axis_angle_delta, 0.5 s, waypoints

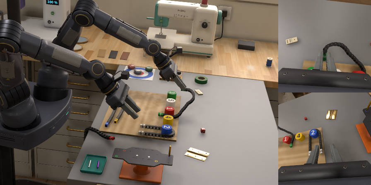R 549 -180 1000, 69 18 -70, 8 -98 -18, 30. L 663 189 968, 67 10 -74, 15 -99 0, 9. Camera 901 -1648 1789, -21 88 -42, 96 26 7

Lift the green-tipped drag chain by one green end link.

right position: 0.4 0.5 -0.1; rotation: 0.57 0.81 -0.13 0.4
left position: 0.2 0.4 -0.1; rotation: 0.00 0.22 0.98 1.6; gripper: 0.0
